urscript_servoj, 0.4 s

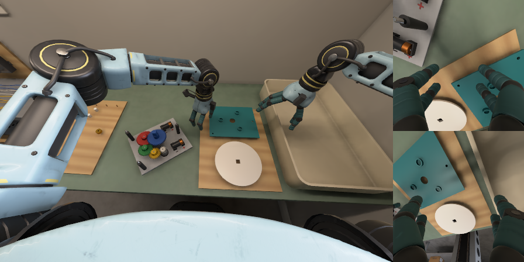R joints 113 67 -111 104 -72 82 -28, 459 -286 968, -2 20 -98, -48 -86 -16, 112, tips 19 -66 131, 19 66 131, -19 66 131, -19 -66 131. L joints 101 8 -112 79 -74 73 36, 485 -9 891, -1 0 -100, 86 -50 -1, 63, tips 19 40 131, 19 -39 131, -19 -40 131, -19 40 131. Torso joints 663. Base. Camera 124 1 1350, 55 3 -84, 4 -100 0
servoj([1.9697, 1.1713, -1.9400, 1.8095, -1.2507, 1.4395, -0.4823]) # right
rq_move(0) # right
set_thumb([0.019, -0.066, 0.131]) # right
set_index([0.019, 0.066, 0.131]) # right
set_middle([-0.019, 0.066, 0.131]) # right
set_ring([-0.019, -0.066, 0.131]) # right
servoj([1.7704, 0.1420, -1.9522, 1.3749, -1.2878, 1.2774, 0.6228]) # left
rq_move(112) # left
set_thumb([0.019, 0.040, 0.131]) # left
set_index([0.019, -0.039, 0.131]) # left
set_middle([-0.019, -0.040, 0.131]) # left
set_ring([-0.019, 0.040, 0.131]) # left
set_torso([0.663])
set_base([0.000, 0.000, 0.0000])

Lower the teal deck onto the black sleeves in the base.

servoj([1.7257, 0.9127, -1.9016, 1.5191, -1.2075, 1.2171, -1.0260]) # right
set_thumb([0.019, -0.065, 0.131]) # right
servoj([1.6911, 0.0373, -1.9946, 1.0982, -1.2649, 1.2588, 0.9782]) # left
rq_move(111) # left
set_index([0.019, -0.040, 0.131]) # left
